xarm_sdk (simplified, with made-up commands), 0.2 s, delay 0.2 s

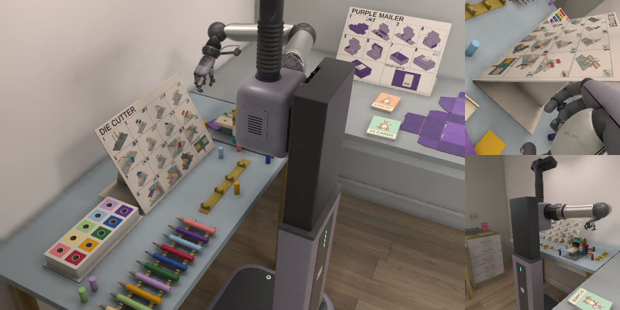R 389 -248 164, -1 0 -100, 10 99 0, 26, tips 13 13 92, 13 67 93, 5 37 63, -8 34 56. Base. Camera -410 1082 1007, 37 -72 -59, -89 -46 0
arm.set_servo_cartesian([389.2, -248.3, 164.3, -179.7, -0.6, 174.0])
arm.set_gripper_position(274)
arm.move_thumb(12.9, 13.3, 92.2)
arm.move_index(13.0, 67.0, 92.7)
arm.move_middle(5.2, 36.8, 62.5)
arm.move_ring(-8.3, 33.9, 55.6)
base.move(0.0, 0.0, 0.0)

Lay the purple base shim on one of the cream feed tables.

arm.set_servo_cartesian([393.1, -268.0, 106.9, -178.9, -3.2, 163.4])
arm.set_gripper_position(363)
arm.move_thumb(12.3, 8.0, 92.8)
arm.move_index(12.6, 71.7, 93.1)
arm.move_middle(5.2, 36.8, 62.7)
arm.move_ring(-8.3, 33.9, 55.9)
